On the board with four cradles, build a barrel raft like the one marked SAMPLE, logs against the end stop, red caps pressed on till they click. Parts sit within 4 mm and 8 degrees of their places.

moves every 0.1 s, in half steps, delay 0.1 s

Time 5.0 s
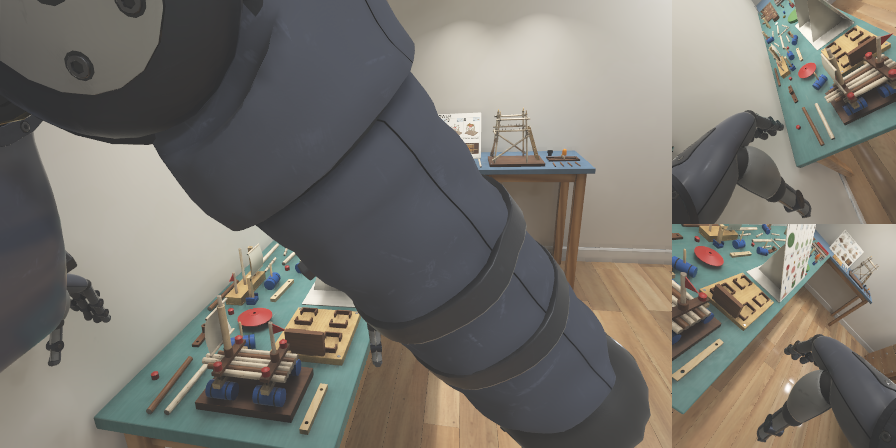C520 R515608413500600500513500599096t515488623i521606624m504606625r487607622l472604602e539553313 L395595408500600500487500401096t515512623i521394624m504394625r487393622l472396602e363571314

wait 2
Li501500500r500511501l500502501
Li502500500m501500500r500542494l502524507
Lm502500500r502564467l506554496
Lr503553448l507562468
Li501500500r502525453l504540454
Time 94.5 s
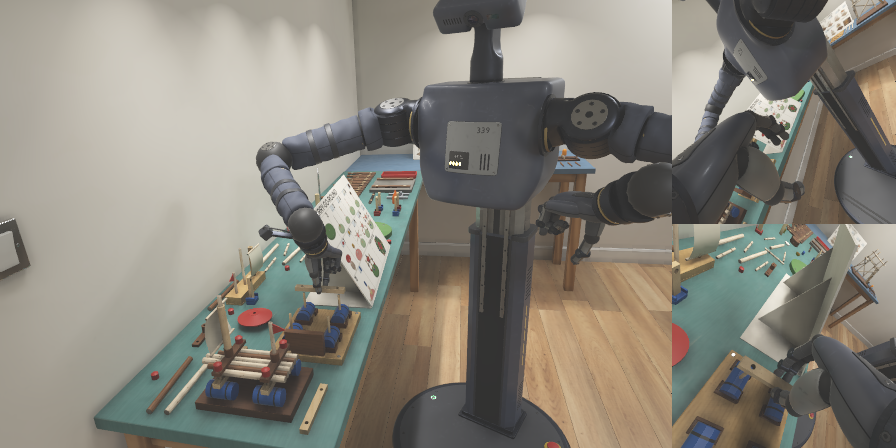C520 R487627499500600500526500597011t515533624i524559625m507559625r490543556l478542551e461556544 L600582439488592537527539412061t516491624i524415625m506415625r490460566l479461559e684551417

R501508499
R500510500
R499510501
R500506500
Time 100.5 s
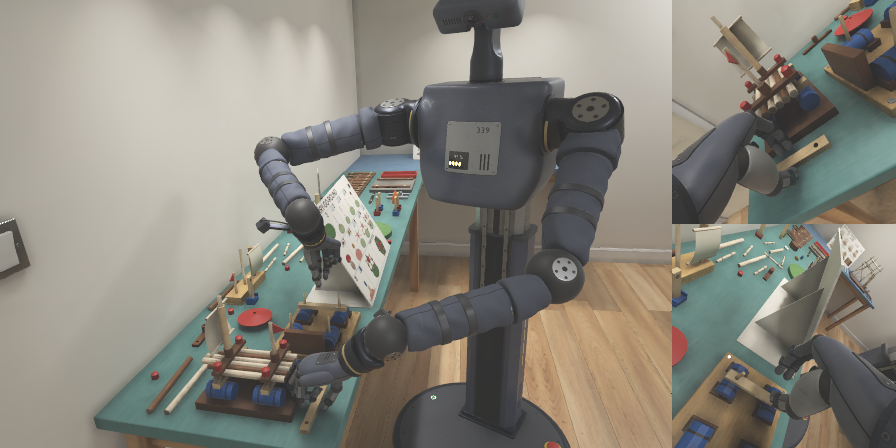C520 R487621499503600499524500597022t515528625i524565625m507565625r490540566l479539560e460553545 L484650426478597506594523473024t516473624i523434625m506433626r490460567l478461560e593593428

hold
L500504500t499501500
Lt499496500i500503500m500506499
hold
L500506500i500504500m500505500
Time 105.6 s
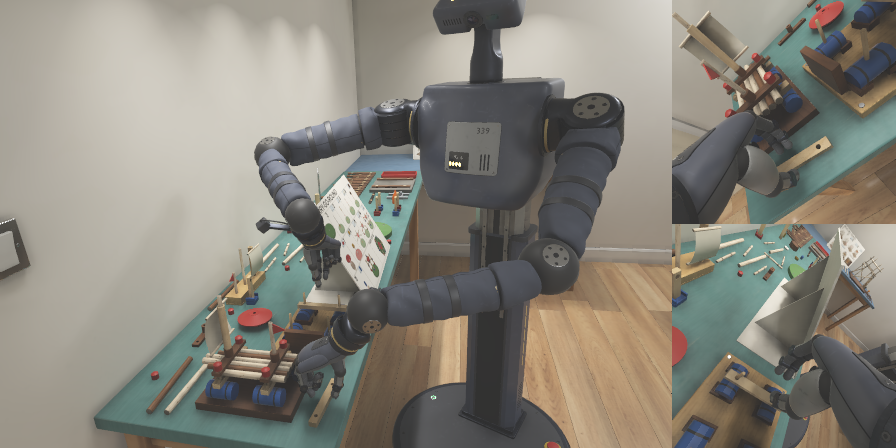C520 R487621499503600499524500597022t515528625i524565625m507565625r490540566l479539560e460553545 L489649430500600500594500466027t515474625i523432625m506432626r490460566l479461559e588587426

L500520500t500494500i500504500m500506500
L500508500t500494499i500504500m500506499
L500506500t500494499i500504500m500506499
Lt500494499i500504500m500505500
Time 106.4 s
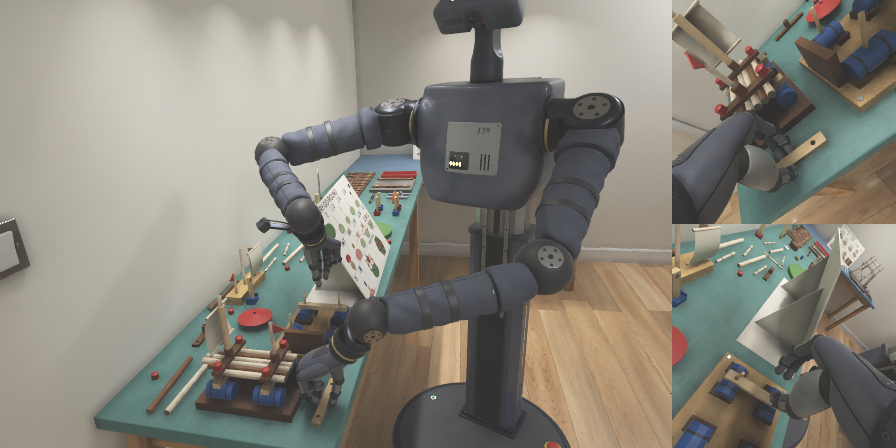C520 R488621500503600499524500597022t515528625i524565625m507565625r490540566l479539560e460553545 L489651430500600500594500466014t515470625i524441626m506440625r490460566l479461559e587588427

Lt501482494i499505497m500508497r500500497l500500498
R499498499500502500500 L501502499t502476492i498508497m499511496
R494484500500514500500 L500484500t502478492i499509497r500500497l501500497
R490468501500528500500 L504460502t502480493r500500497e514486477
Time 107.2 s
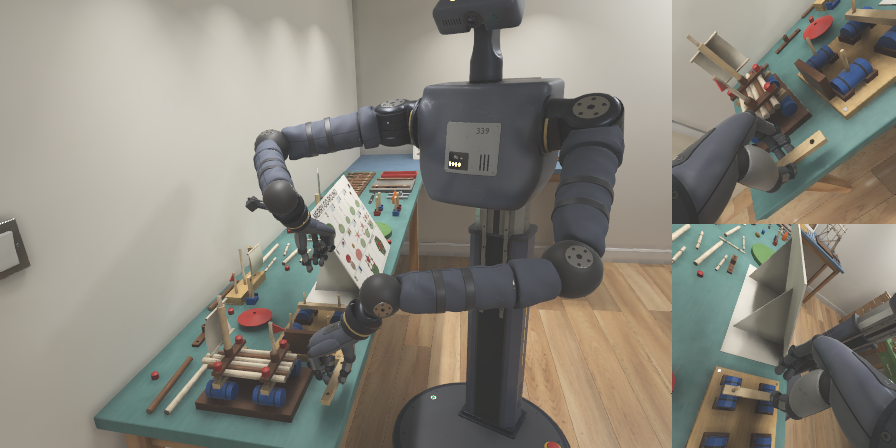C520 R484608500503600498563500578022t515528625i524565625m507565625r490540566l479539560e460548555 L500637433500600499592500461010t515467624i524440625m506442625r490460560l479461555e600586417

R484436503501560501500e502468547 L608452527501514499500
R483438502501562501500 L609454528501514499500
R483436502500562500500 L608452530501516499500m500511495r500499498l500499498e589480471
R481436503500560500500 L606452528501516499500
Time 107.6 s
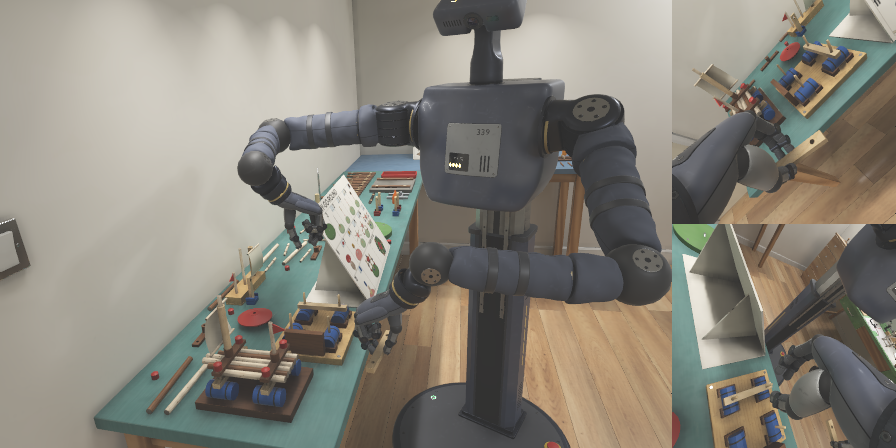C520 R480593500501600498592500540022t515528625i524565625m507565625r490540566l479539560e461542565 L523626439499600499587500451010t515467624i524440625m506442625r490459558l479460553e621584409

R481436503500560500500 L609454528503514497500
R483436502500562500500 L608454530503514497500r499499499l500499499
R483436502500562500500 L602454526501516499500
R483438502500560500500 L594458523501514499500
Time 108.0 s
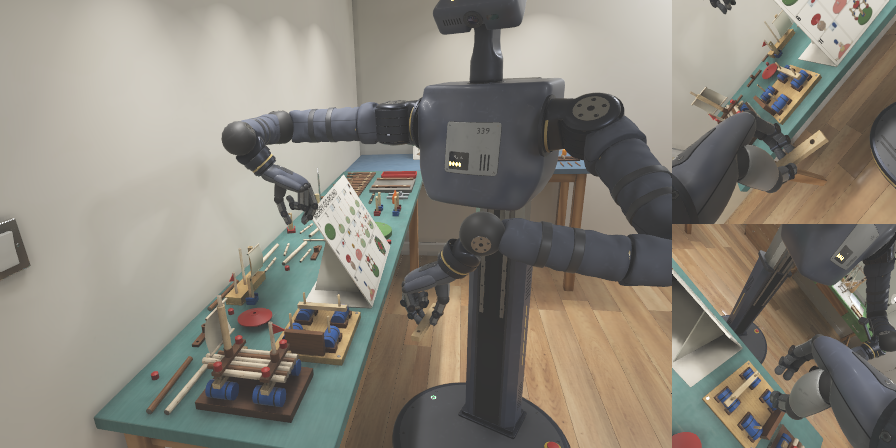C520 R476579501500600498600500494022t515528625i524565625m507565625r490540566l479539560e464538576 L546616445499600500582501442010t516467624i524441625m506442625r490458556l478459551e640578406

R484440503500558500500 L574468519500510497500
R484444503500554500500 L550478514500508497500
R489458502500542500500 L525490507
R492472500500528500500
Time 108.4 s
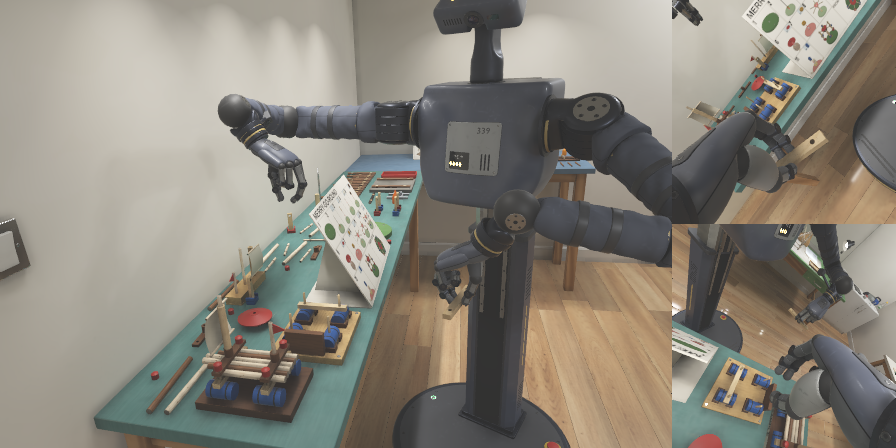C520 R473567502499600498590500455022t515528625i524565625m507565625r490540566l479539560e467536584 L558611448500600500578500438010t516467624i524441625m506442625r490458556l478459551e649574406

R494486500500514500500
hold
R500500500
hold
B501500501
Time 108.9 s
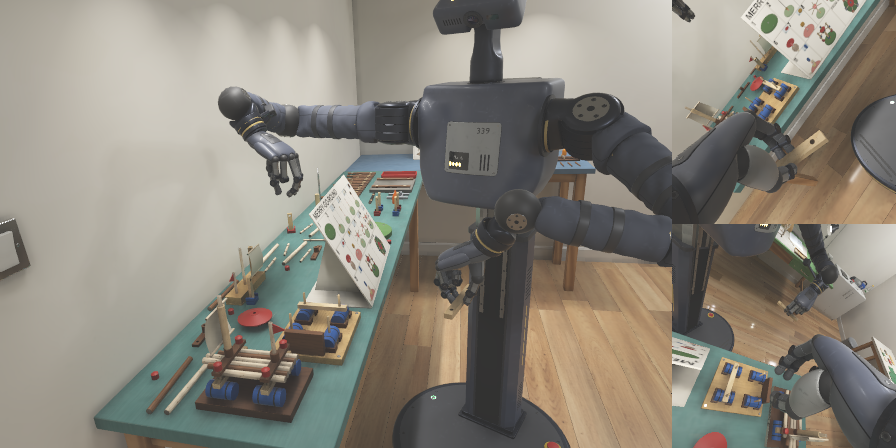C520 R472565502499600498587500450022t515528625i524565625m507565625r490540566l479539560e468536585 L558611448500600500578500437010t516467624i524441625m506442625r490458556l478459551e649574406

B509500507
B523500518
B537501529
R495504486 B548502537
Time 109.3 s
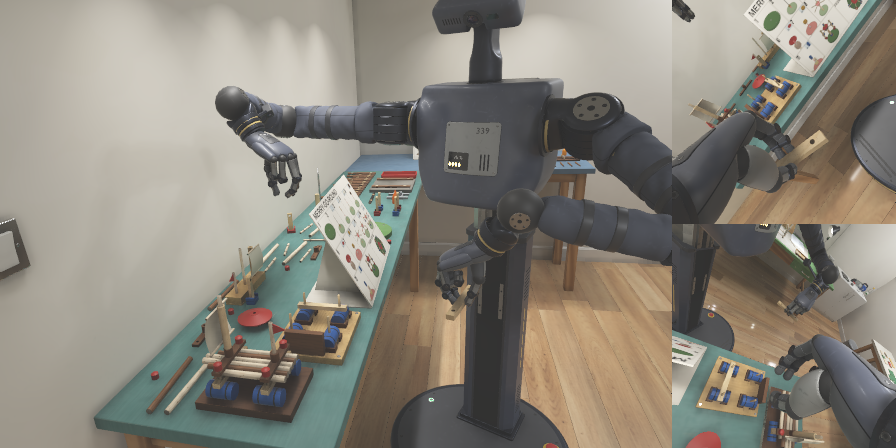C520 R469565493499600497588500453022t515528625i524565625m507565625r490540566l479539560e459536570 L558610442500600499580499441010t516467624i524441625m506442625r490458556l478459551e650574401

B553502541
R500500494 L502500496 B552502539
B545501535
B534501526
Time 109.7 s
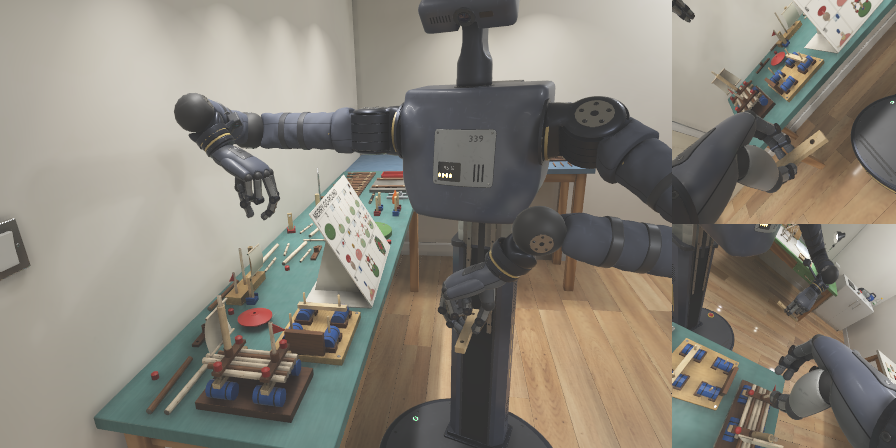C520 R461566456500600498594500465022t515528625i524565625m507565625r490540566l479539560e442536535 L555611418501600500587500451010t516467624i524441625m506442625r490458556l478459551e652573390

B519500515
R501498510 L501498507 B506500503
B500500494
B499500487
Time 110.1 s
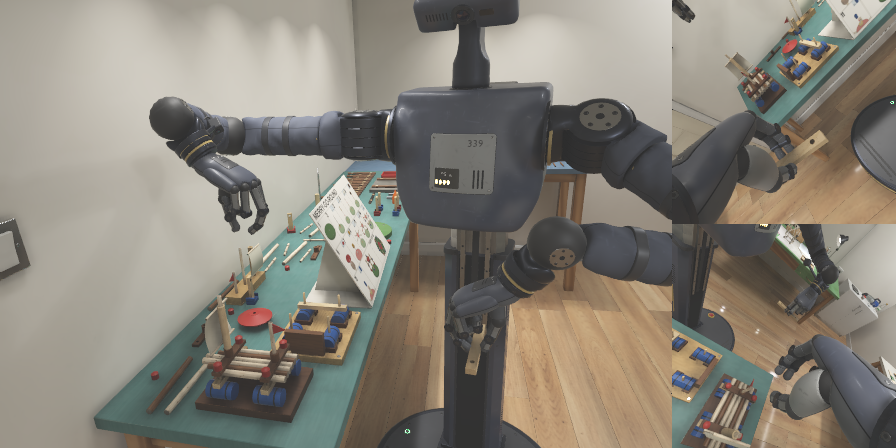C520 R459566446500600498595500468022t515528625i524565625m507565625r490540566l479539560e439536528 L554611411500600500589500454010t516467624i524441625m506442625r490458556l478459551e652574387

B500500479
L497502497t502481494m499512494r500499499 B501500472
R499500499 B501500465
B501500459
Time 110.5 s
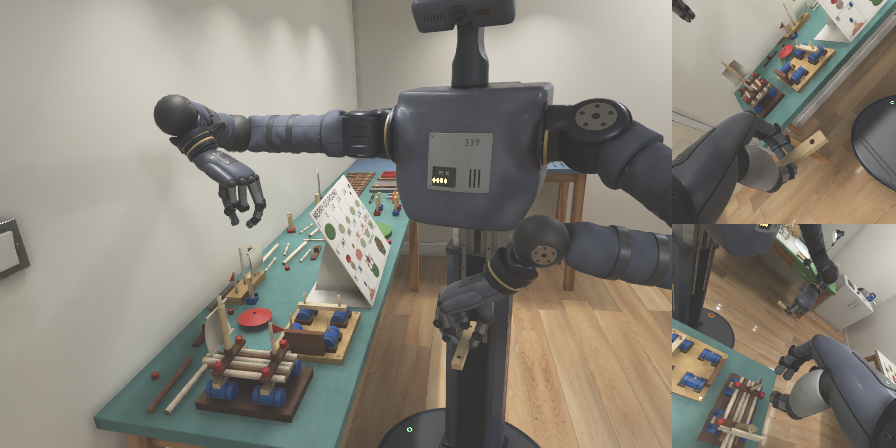C520 R456565455499600498592500461022t515528625i524565625m507565625r490540566l479539560e442536540 L548611413500600500585500448011t516467624i524441625m506442625r490457556l478459551e642574381

L500498503 B502500452
R500500503 B502500446
B502500441
B502500436
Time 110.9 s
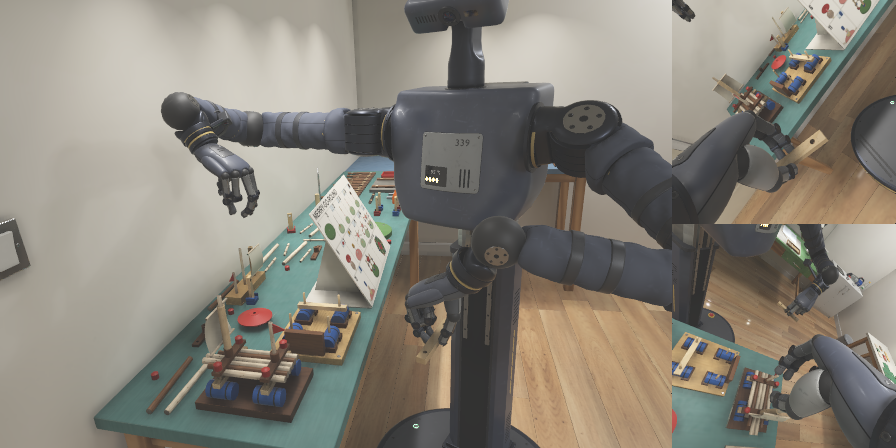C520 R451565474499600498585500448022t515528625i524565625m507565625r490540566l479539560e451536560 L535611418500600500576500435011t516467625i524441625m506442625r490457556l478458551e622574372

B503500432
L500498503 B503500428
B503500425
R501500501 B503500422
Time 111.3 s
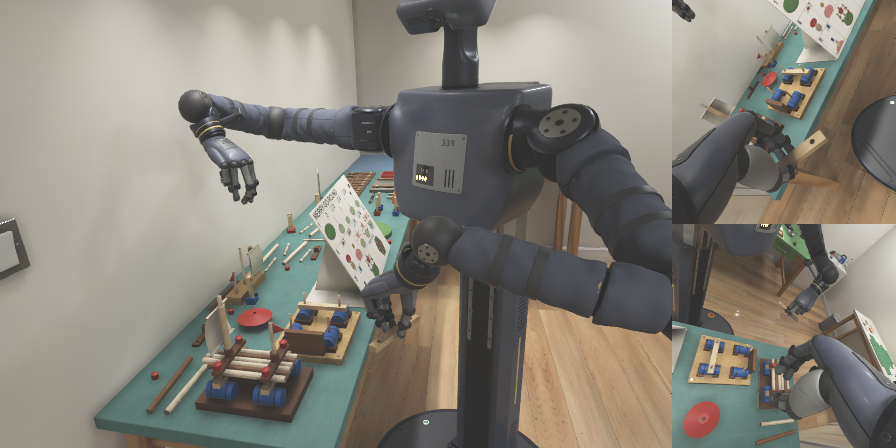C520 R448565501499600498572500431022t515528625i524565625m507565625r490540566l479539560e467536585 L519611428500600500561500420011t516467625i524441625m506442625r490457556l478458551e593574364

B503500420
B503500418
B503500417
B503500417
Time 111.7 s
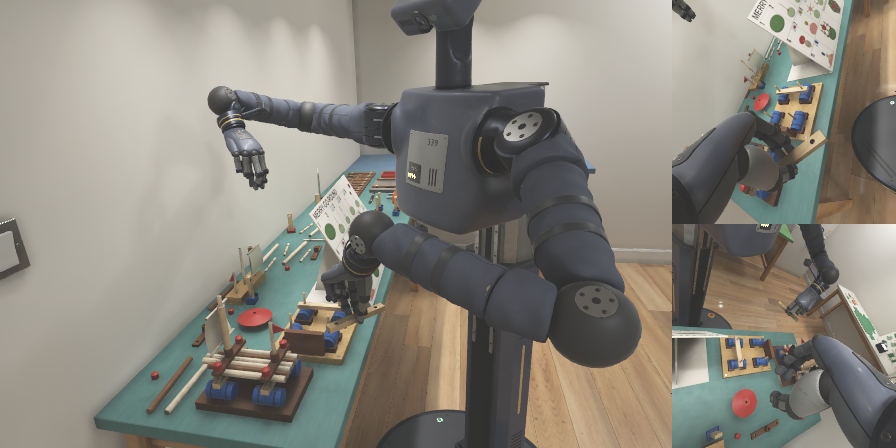C520 R453565531498600499553500415022t515528625i524565625m507565625r490540566l479539560e492536609 L503611443500600500539500408011t516467625i524441625m506442625r490457556l478458551e559574363

B503500418
B503500419
B503500421
B503500423
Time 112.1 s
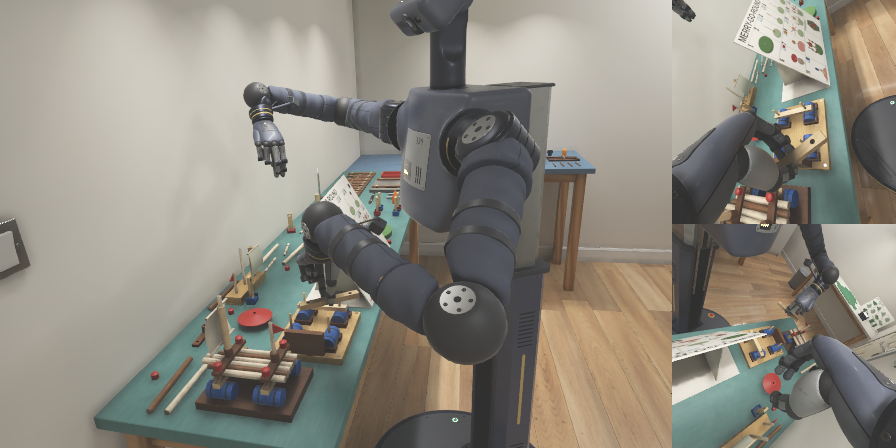C520 R465565560498600499530500405022t515528625i524565625m507565625r490540566l479539560e522536625 L491611462500600500515500401011t516467625i524441625m506442625r490457556l478458551e526574370

B503500426
Lt500480493 B503500430
B502500435
B502500440
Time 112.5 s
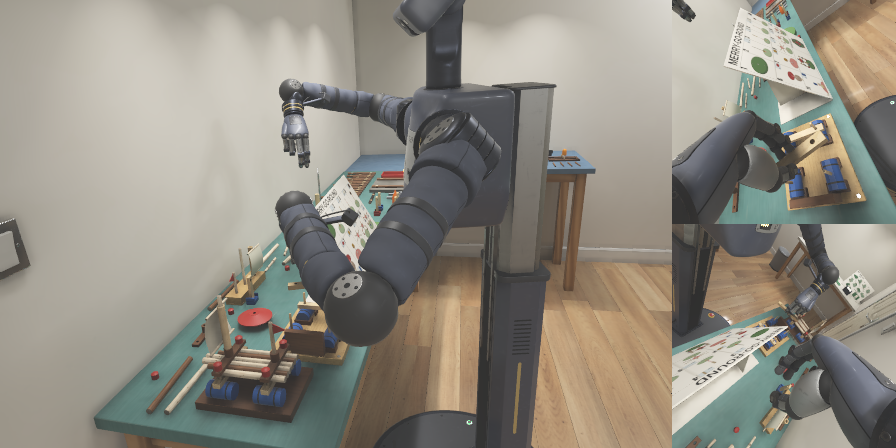C520 R481565582498600500508500400022t515528625i524565625m507565625r490540566l479539560e551536633 L485611481500600500493500400010t516467625i524441625m506442625r490457556l478458551e499574384

B502500445
B502500451
R499500499 B502500457
B502500463
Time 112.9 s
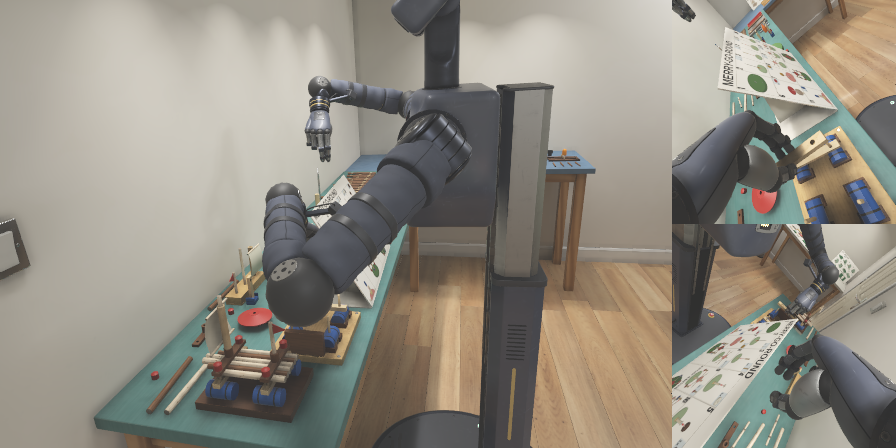C520 R496565596498600500491500400022t515528625i524565625m507565625r490540566l479539560e572536635 L484611495500600499476500403010t515467625i524441625m506442625r490457556l478458551e482574396

L500500497 B501500470
R499498499 B501500477
B501500484
L499500499 B500500491
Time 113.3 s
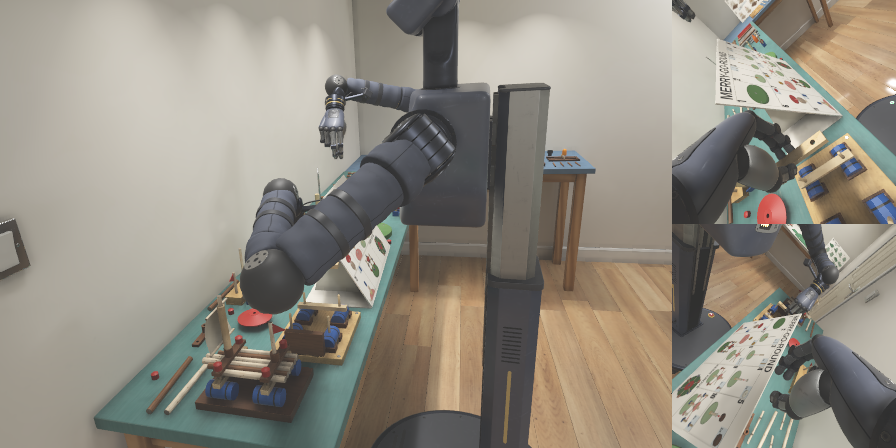C520 R505565602498600500483500401022t515528625i524565625m507565625r490540566l479539560e582536634 L484611503500600500468500405010t515467625i524441625m506442625r490457556l478458551e475574403

hold
R499500499
hold
hold
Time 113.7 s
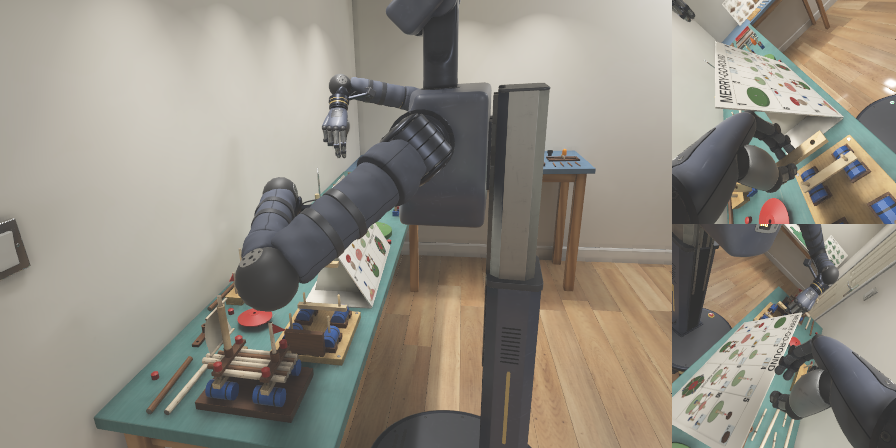C520 R506565603498600500482500402022t515528625i524565625m507565625r490540566l479539560e583536634 L484611504500600500467500406010t515467625i524441625m506442625r490457556l478458551e475574404

hold
hold
L497510476
L494520449
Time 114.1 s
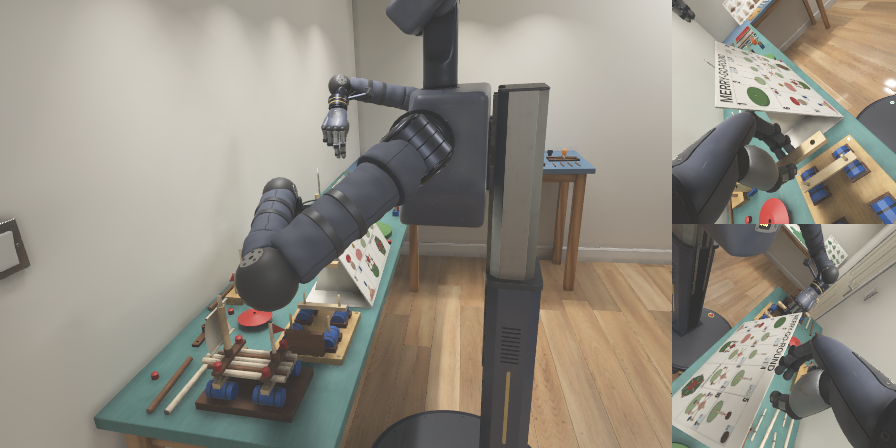C520 R506565603498600500482500402022t515528625i524565625m507565625r490540566l479539560e583536634 L484611504500600500467500406010t515467625i524441625m506442625r490457556l478458551e475574403

L491530422
L489536407
L490540412500498500500
L491540427
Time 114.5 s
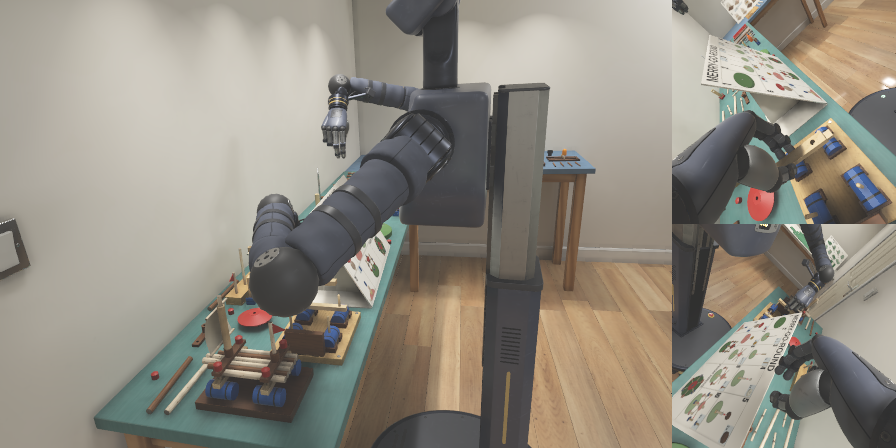C520 R506565603498600500482500402022t515528625i524565625m507565625r490540566l479539560e582536634 L482618485500600500467500405010t515467625i524441625m506442625r490457556l478458551e488565385

L494538452
L496534471
L499520487
L499506496
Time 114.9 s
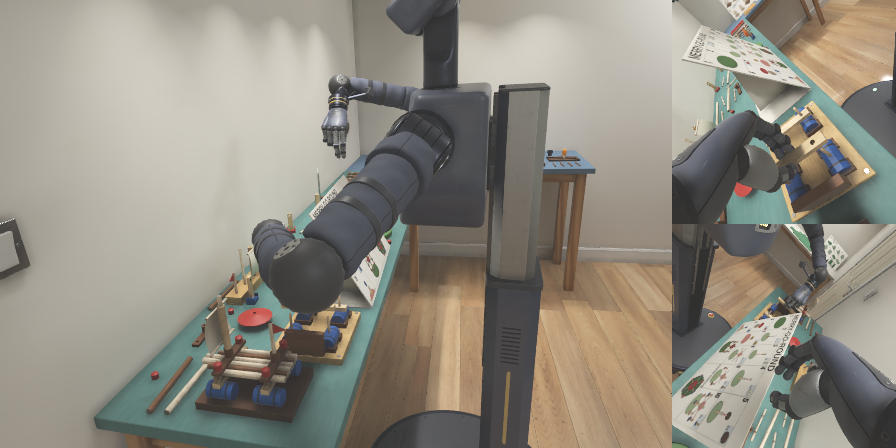C520 R506565603498600500482500402022t515528625i524565625m507565625r490540566l479539560e583536634 L481626476500600500468500405010t515467625i524441625m506442625r490457556l478458551e492562380

hold
L500500500
hold
L501502501
L501504501
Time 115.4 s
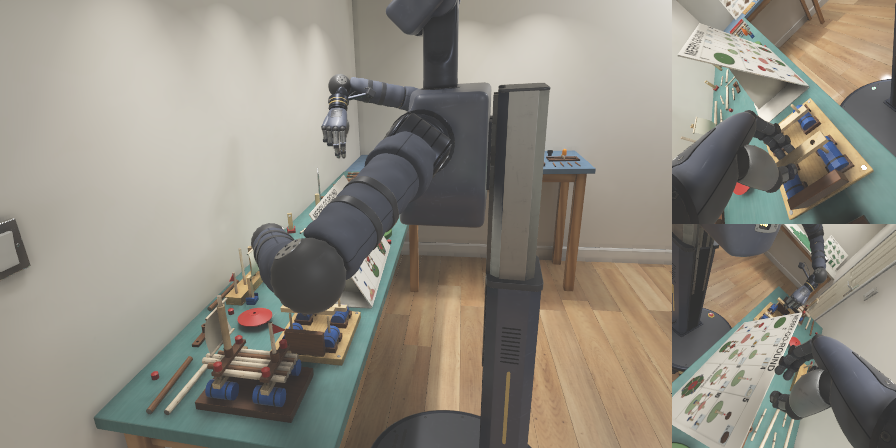C520 R506565603498600500482500402022t515528625i524565625m507565625r490540566l479539560e583536634 L481627476500600500468500405010t515467625i524441625m506442625r490457556l478458551e492562380

L500508500
L500510500
L500510500
L500510500
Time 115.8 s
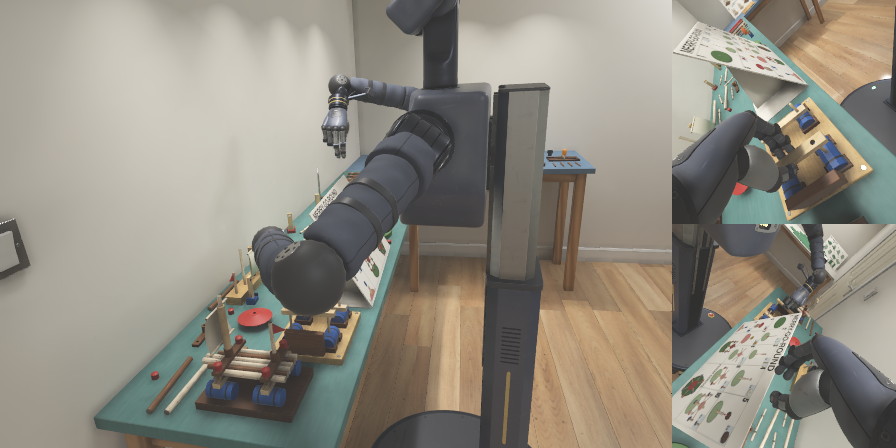C520 R506565603498600500482500402022t515528625i524565625m507565625r490540566l479539560e583536634 L481628476500600499468500405010t515467625i524441625m506442625r490457556l478458551e492563380

hold
L501502499
hold
hold
L500516500
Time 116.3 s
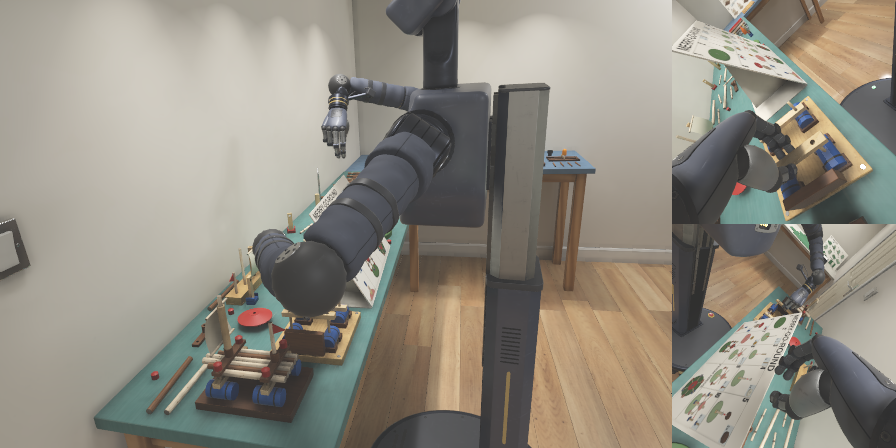C520 R506565603498600500482500402022t515528625i524565625m507565625r490540566l479539560e583536634 L481629476500600500468500405010t515467625i524441625m506442625r490457556l478458551e492563380

L500530500501502501500
L500536500
L500534500t502480493m499512493
L500524500
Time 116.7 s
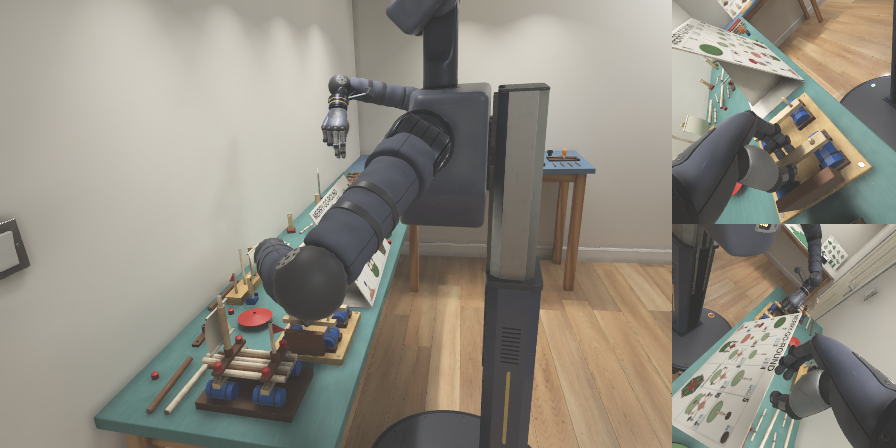C520 R506565603498600500482500402022t515528625i524565625m507565625r490540566l479539560e583536634 L481636476500600500467500406010t515467625i524441625m506442625r490457556l478458551e493566381

L500514500t501485495i498506498m500509495
L500506500t500495498i499502499m500503499
Lt500501500i500499500m500499501
Lt500502500i501498500m500497501
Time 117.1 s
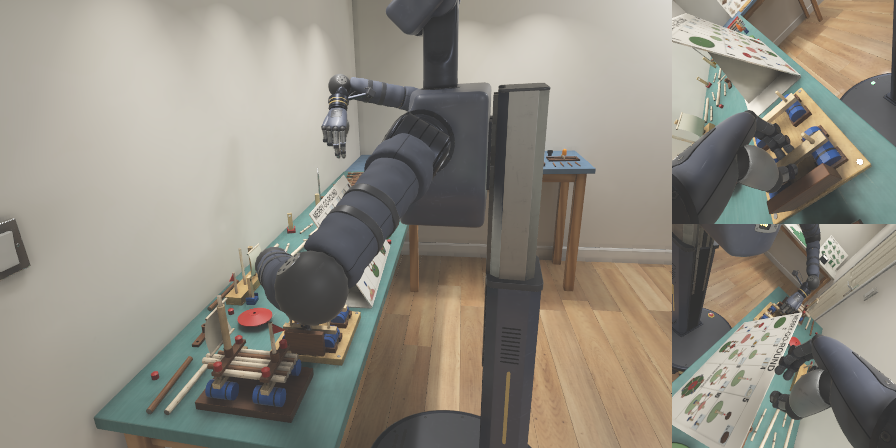C520 R506565603498600500482500402022t515528625i524565625m507565625r490540566l479539560e583536634 L481639476499600500467500406012t516469625i523441625m506442625r490457556l478458551e493567382

Lt500502500i501496500m500496500
Lt500503500i500496500m500496500
hold
Lt500501500m500497500r500502504l500501504
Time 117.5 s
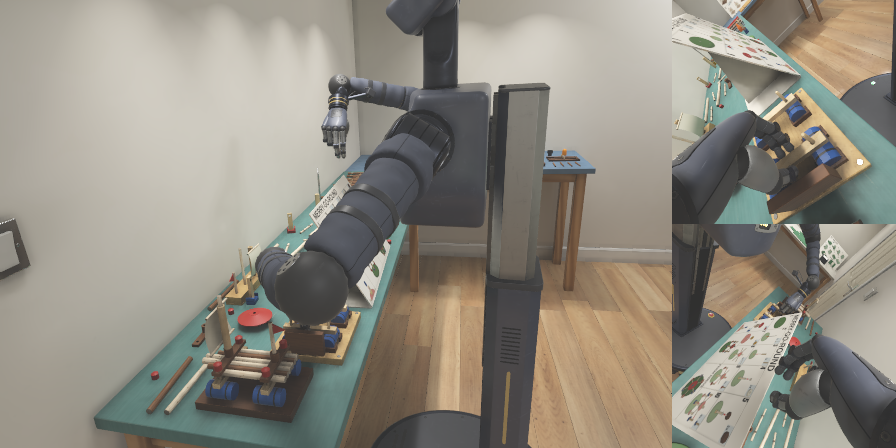C520 R506565603498600500482500402022t515528625i524565625m507565625r490540566l479539560e583536634 L481639476499600500467500406019t516471625i524437625m506438625r490457556l478458551e493567382

Lr500501503l500501503
Lm500498500r500502507l501502506
Lr500501504l501500503
Ll500500503
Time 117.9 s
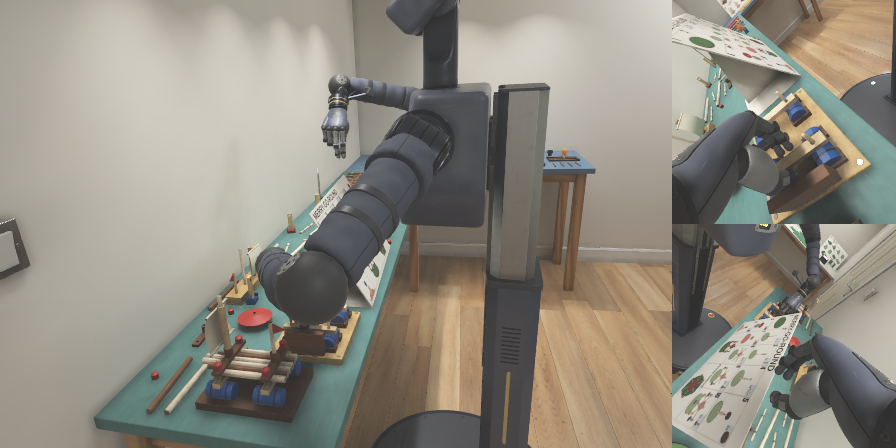C520 R506565603498600500482500402022t515528625i524565625m507565625r490540566l479539560e583536634 L481639476499600500467500406021t516472625i524436625m506436625r490459561l478460555e493567382

Lr500500502l500500502
R498500504500502500500t500499500i500502500m500502500 L500496500r500500502
R489500529500516500500 L500478500r500500502
R476500557500532500500 L497454503500496500500r500500502l501500501
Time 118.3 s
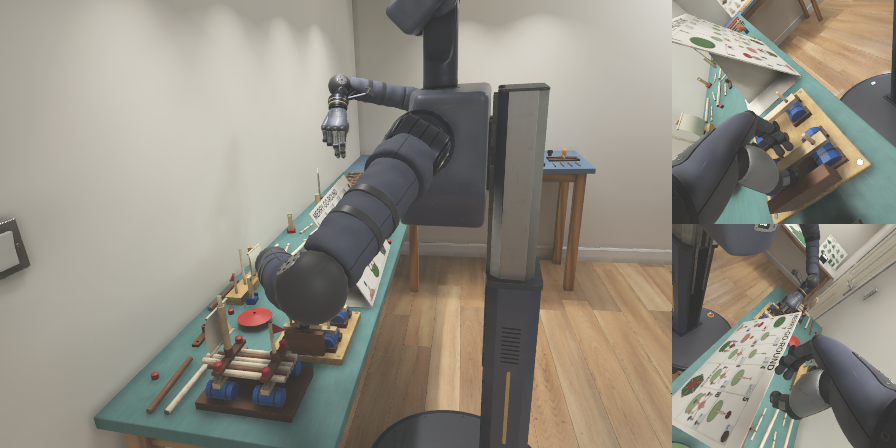C520 R504565605498600500477500403024t515528625i524566625m507566625r490540566l479539560e583536634 L481637476499600500467500406021t516472625i524436625m506435625r490460564l478460558e493566381

R464500586500548500500 L484430512500480500500r500500502
R455500608500560500500 L468416521499462499500
R450500618500566500500 L456408529499450499500l500501501
R449502619501566499500 L450406534500446500500
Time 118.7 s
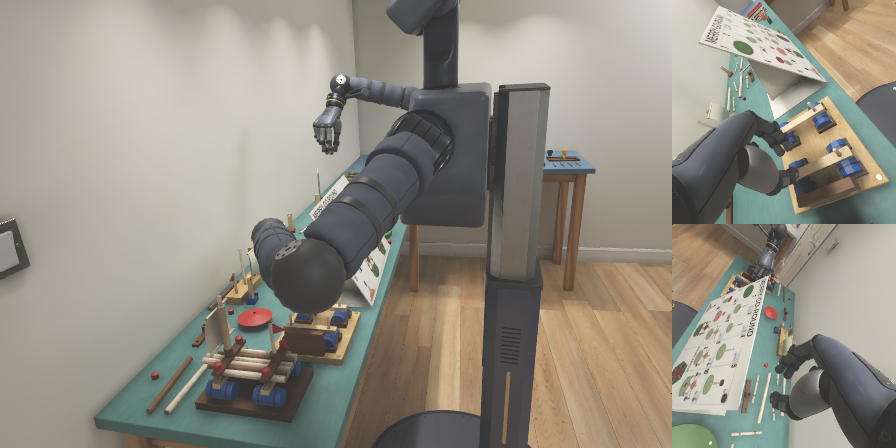C520 R495565627499600500439499421025t515527625i524567625m507567625r490540566l479539560e582537634 L474619480500600499492499400021t516472625i524436625m506435625r490460566l479461559e491561380

R450508615501566499500 L449404536500444500500
R452522608500566500500 L449402533500442500500e463494525
R460558590501560501500 L450402534500440500500e451496539
R471594569503554500500 L450404534500442500500
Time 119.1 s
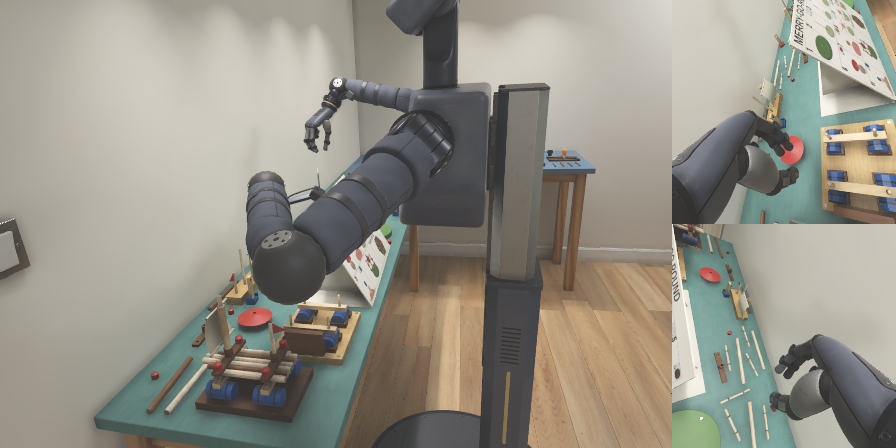C520 R485572651500600500409500459025t515527625i524567625m507567625r490540566l479539560e578537635 L463597487500600499535500406021t516472625i524436625m506435625r490460566l478461560e483560386

R477616553503548500500 L453408532501446499500
R482622543501544501500e501514501 L456418529500450500500
R484624536501542501500 L466436522500462500500
R484624533501542501500 L479456516500474500500
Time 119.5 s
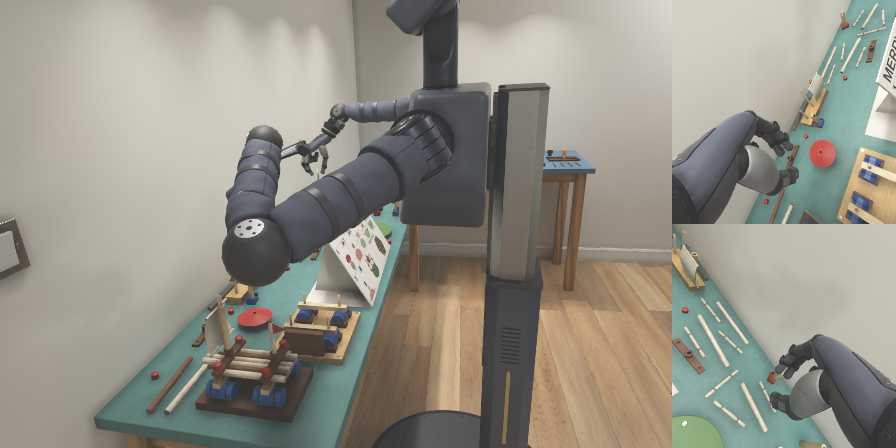C520 R481598661500600500400500493025t515527625i524567625m507567625r490540566l479539560e577541635 L454579494500600500566500425021t516472625i524436625m506435625r490460566l478461560e471559399

R486626532501540501500 L490478507500486500500
R484626533501540501500
R484622530501538501500 L500500500
R486612529503536500500e452534492
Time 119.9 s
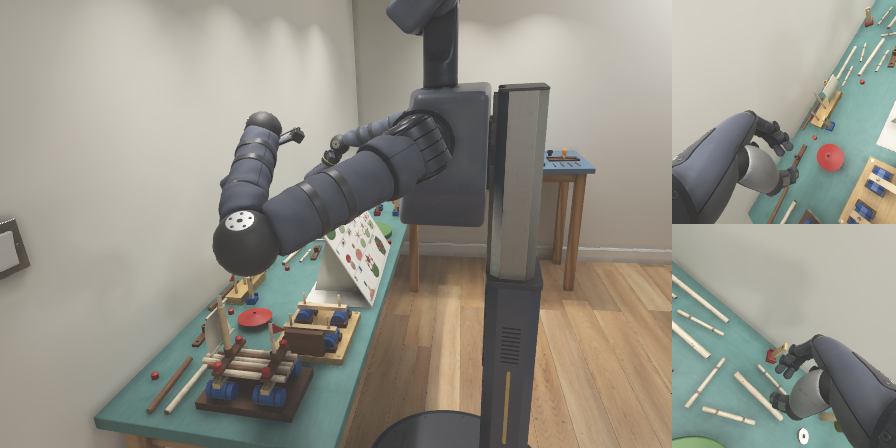C520 R478625669500600499403500523025t515527625i524567625m507567625r490540566l479539560e569549634 L452576495500600500571500430021t516472625i524436625m506435625r490460566l478461560e469558402

R489588524503528500500e455526492
R492560515501520501500
R497532506
hold
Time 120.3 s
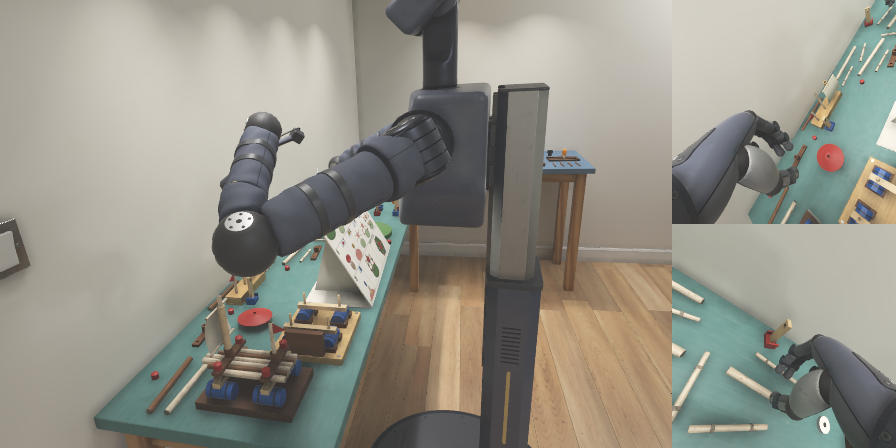C520 R476639673500600500407500538025t515527625i524567625m507567625r490540566l479539560e562553633 L452577495500600500571500430021t516472625i524436625m506435625r490460566l478461560e469558402

hold
hold
R500516497500502500500
R502532496
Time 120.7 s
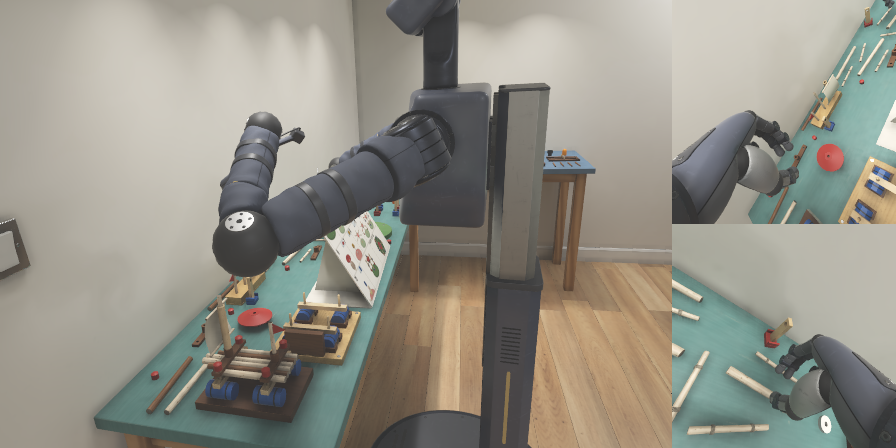C520 R476640672500600500408500538025t515527625i524567625m507567625r490540566l479539560e561555633 L452577495500600500571500429021t516472625i524436625m506435625r490460566l478461560e469558402

R502548496
R501554499t500505500i500496500m500496500
R501542499t500506500i500495500m500495500
R500522500t500506500
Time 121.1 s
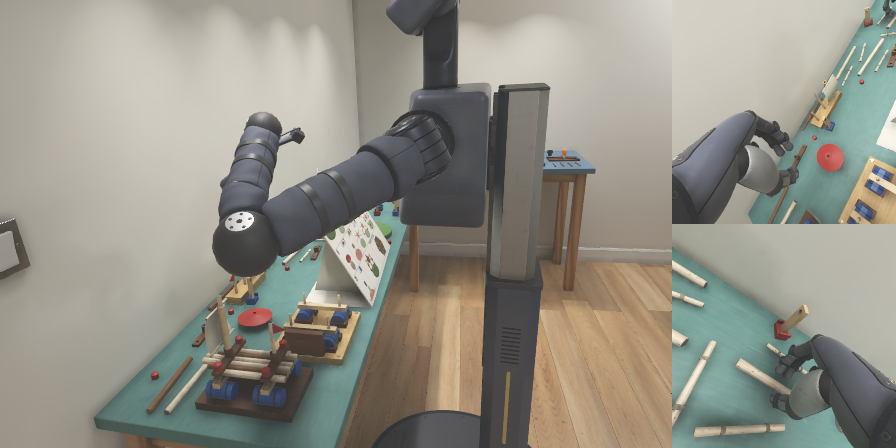C520 R476650672500600500408500539019t515531625i524564625m507564625r490540566l479539560e558561631 L452577495500600500571500429021t516472625i524436625m506435625r490460566l478461560e469558402

R500510500t500506500i500495500m499495500
Rt500505500i500495500m500495500
Rt500506499i500495500m500495500
Rt500502499i500495500m500498500
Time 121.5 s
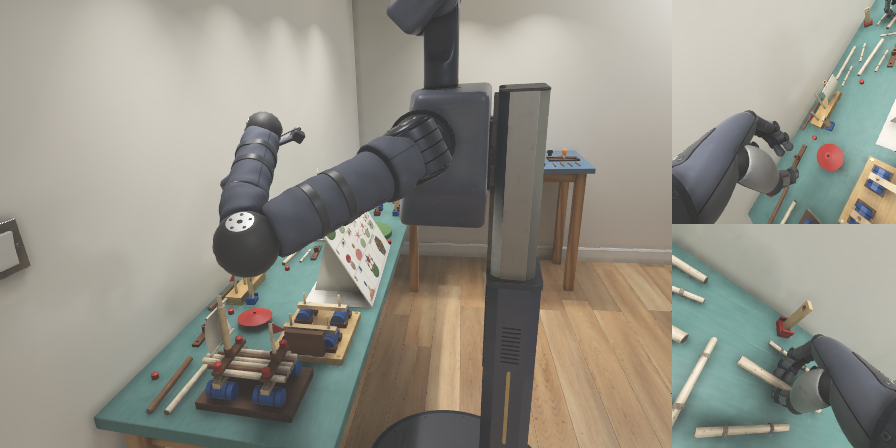C520 R476651672500600500408500539011t515533625i524559626m507559626r490540566l479539560e557562630 L453577494500600500571500429021t516472625i524436625m506435625r490460566l478461560e469558402

Rt501507498i500499499m500499499
R500506500t501512496i499497498m499497498r500500498l500501498
Rt502516496i499496498m499496498r500500497l501500497
Rt501514496l501501497
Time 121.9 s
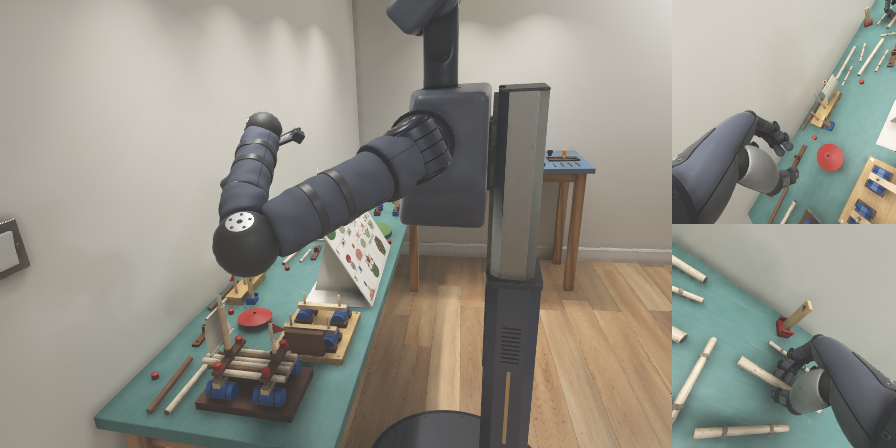C520 R476651672500600500408500539009t515534625i524559625m506559625r490540565l478539559e557562630 L453577494500600500571500429021t516472625i524436625m506435625r490460566l478461560e469558402

R500502500i499495498m500495498r500500497l501501497 L497500497
R499482499i499494498r500500497 L491500478
R497456494l500500498 L484500455
R491430473r500500497l500500498 L479500435
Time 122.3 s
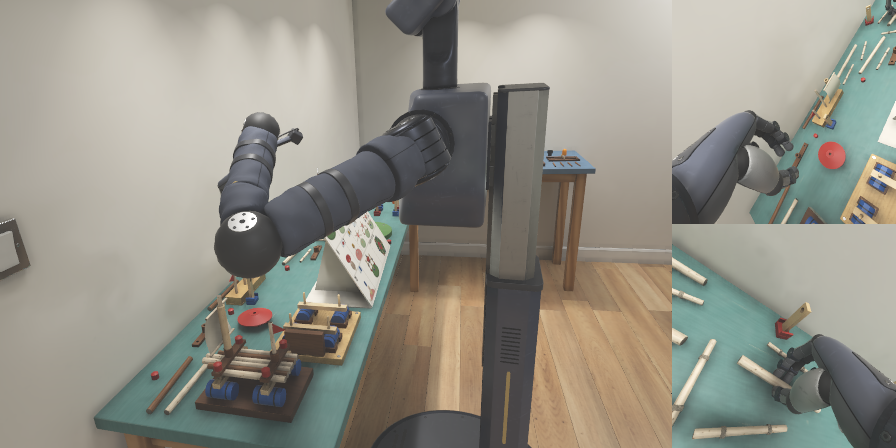C520 R476647672500600500408500539009t515535625i524559625m506559625r490540561l479540555e559558631 L450577490500600500571500429021t516472625i524436625m506435625r490460566l478461560e472557397

R483420445500500497500e518442516 L477500427
R473422422499498496500r500500497l500501498e515446511 L481500437
R465426410497498494500e505460506 L484500455
R464430406497498494500 L491500478
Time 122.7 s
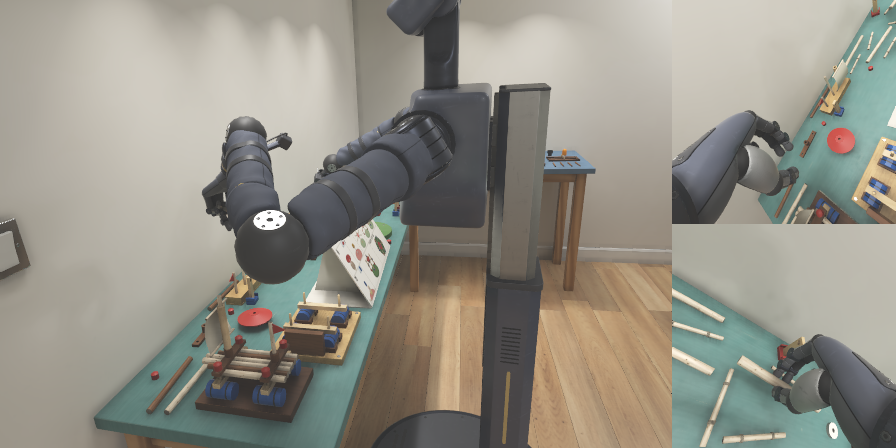C520 R470630656503600500407503538009t515535625i524559625m506559625r490540558l479541553e563547634 L446577476500600500571500429021t516472625i524436625m506435625r490460566l478461560e482553385

R462428405496498496500r500501498l500501498
R464428403496498496500
R463428402497498494500 L500500500
R463430399497498494500r499502499e461476495
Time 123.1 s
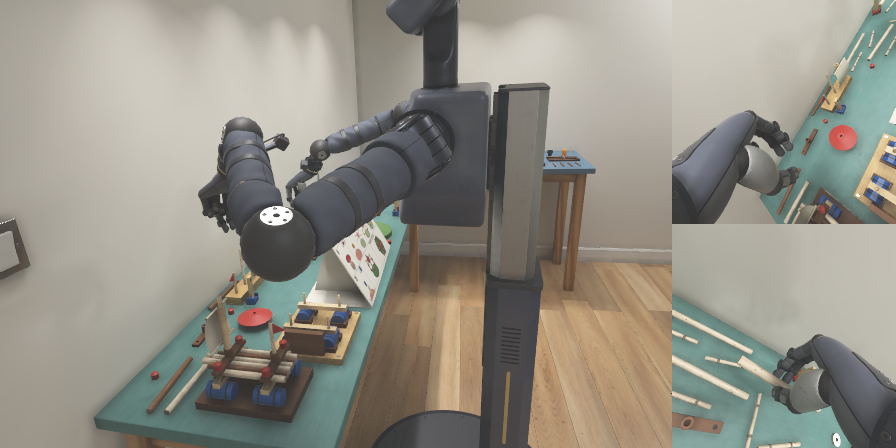C520 R463616637505600498407506536009t515535625i524559625m506559625r491541557l478542551e561544634 L446577476500600500571500429021t516472625i524436625m506435625r490460566l478461560e483552384

R466434396497498494500e452474492
R467442392497498494500e450482489
R469452388497498494500e441484486
R475464383497498494500e435480478
